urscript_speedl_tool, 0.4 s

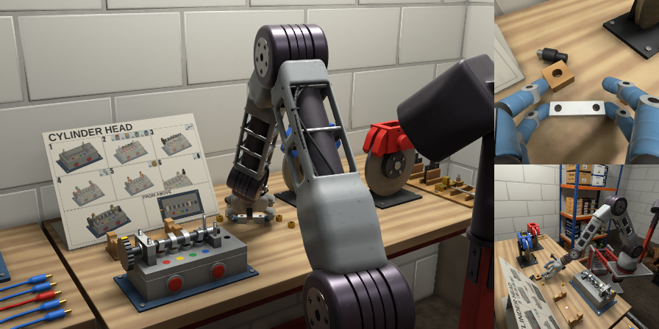R 7 561 1337, 3 64 77, 100 -2 -3, 66, tips 18 -42 146, 18 40 146, -18 43 147, -18 -42 147. Base. Camera 591, 0 30 95, 100 1 0

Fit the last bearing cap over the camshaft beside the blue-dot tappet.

speedl(in_tool([0.066, 0.001, -0.055, 0.06, 0.00, -0.07]), a=5)
rq_move(121)
set_thumb([0.000, -0.009, 0.000])
set_index([0.000, 0.021, 0.001])
set_middle([0.000, 0.017, 0.001])
set_ring([0.000, -0.017, 0.001])
set_base([0.000, 0.000, 0.000])
